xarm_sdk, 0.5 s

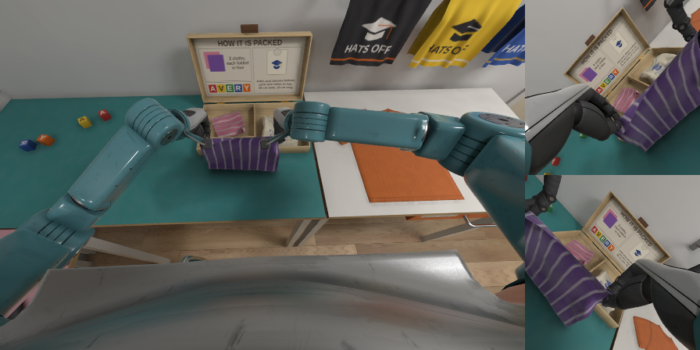R 492 -71 961, 9 2 -100, 99 13 9, 0, tips 15 41 126, 22 51 126, 5 52 127. L 492 149 968, 9 -1 -100, -99 15 -9, 0, tips 15 -43 122, 20 -56 125, 4 -54 123. Base. Head -3 61. Camera 110 -3 1420, 49 -2 -87, -4 -100 0
right.set_servo_cartesian([491.6, -71.3, 960.5, 174.6, -0.3, 97.6])
right.set_gripper_position(0)
right.move_thumb(14.9, 40.6, 125.7)
right.move_index(22.0, 50.9, 125.8)
right.move_middle(4.7, 51.6, 126.5)
left.set_servo_cartesian([492.1, 149.0, 967.9, -174.7, 0.3, -98.4])
left.set_gripper_position(0)
left.move_thumb(15.5, -43.2, 121.9)
left.move_index(20.4, -56.1, 124.6)
left.move_middle(4.2, -54.0, 123.1)
base.move(0.0, 0.0, 0.0)
head.move(-2.6, 60.8)

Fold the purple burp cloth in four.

right.set_servo_cartesian([451.1, -71.6, 929.8, 176.2, -0.3, 97.6])
right.move_thumb(17.4, 62.8, 117.9)
right.move_index(19.5, 36.0, 119.9)
right.move_middle(5.0, 43.8, 122.5)
left.set_servo_cartesian([450.4, 149.4, 935.6, -176.4, 0.3, -98.4])
left.move_thumb(17.0, -52.7, 118.0)
left.move_index(20.0, -46.2, 120.6)
left.move_middle(4.3, -53.1, 122.7)
base.move(0.2, 0.0, 0.0)
